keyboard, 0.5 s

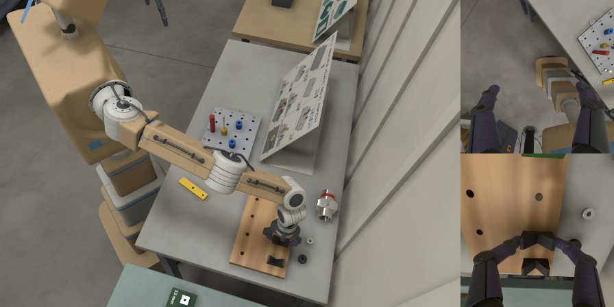R 175 1154 399, 0 100 0, 96 0 -27, 50, tips 0 -33 146, 0 34 146. L -275 810 1160, 0 100 0, 55 0 -84, 126, tips 0 75 146, 0 -74 147. Base. Camera 1207, 0 84 55, 100 0 0

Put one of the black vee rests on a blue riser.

R> a6 r68 w21 q11 x15 thumb 0 -1 1
